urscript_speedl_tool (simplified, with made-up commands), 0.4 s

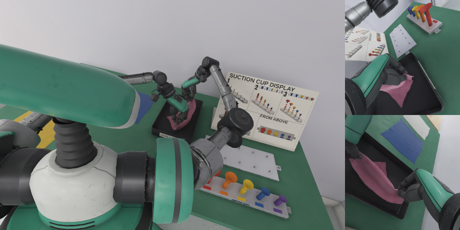R 152 529 732, 21 98 -6, -94 21 28, 0, tips 15 37 125, 21 51 126, 4 50 126, -13 47 122, -28 49 109. L 82 533 554, 1 100 1, -96 0 28, 0, tips 14 -39 125, 22 -52 126, 4 -52 126, -13 -47 122, -28 -49 109. Base. Camera 619, 8 67 74, 99 -11 0

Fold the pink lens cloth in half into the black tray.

right: speedl(in_tool([0.002, 0.046, 0.073, -0.24, 0.01, 0.00]), a=5)
right: rq_move(255)
right: set_thumb([0.000, 0.000, 0.000])
right: set_index([0.000, 0.000, 0.000])
right: set_middle([0.000, 0.000, 0.000])
right: set_ring([0.000, 0.000, 0.000])
right: set_little([0.000, 0.000, 0.000])
left: speedl(in_tool([0.001, 0.027, 0.060, 0.00, 0.00, 0.00]), a=5)
left: rq_move(255)
left: set_thumb([0.000, 0.000, 0.000])
left: set_index([0.000, 0.000, 0.000])
left: set_middle([0.000, 0.000, 0.000])
left: set_ring([0.000, 0.000, 0.000])
left: set_little([0.000, 0.000, 0.000])
set_base([0.000, 0.000, 0.000])
